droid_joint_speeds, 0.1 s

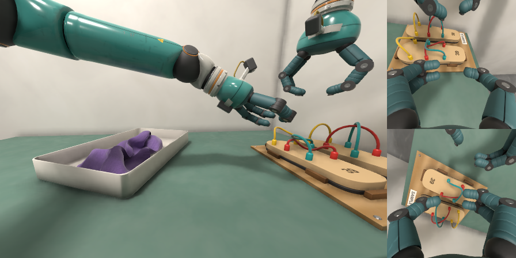R joints 123 76 -87 99 110 -90 10, 506 -242 176, 1 1 -100, 77 63 1, 37, tips 0 -27 130, 12 27 131, -12 26 131. L joints 107 42 -83 92 -48 28 -126, 489 -165 122, -5 -86 -51, -99 -4 16, 40, tips 0 30 129, 12 -28 131, -12 -28 131. Torso joints 423. Base. Camera 195 5 162, 98 5 -20, 6 -100 0

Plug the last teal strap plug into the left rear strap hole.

[0.29, 0.00, -0.18, -0.03, 0.14, -0.03, 0.00, 0.68, 0.000, 0.000, 0.000, 0.000, 0.000, 0.000, 0.000, 0.000, 0.000, 0.06, 0.03, 0.00, 0.03, -0.01, 0.00, 0.04, 0.68, 0.000, 0.000, 0.000, 0.000, 0.000, 0.000, 0.000, 0.000, 0.000, -0.011, 0.000, 0.000, 0.00]
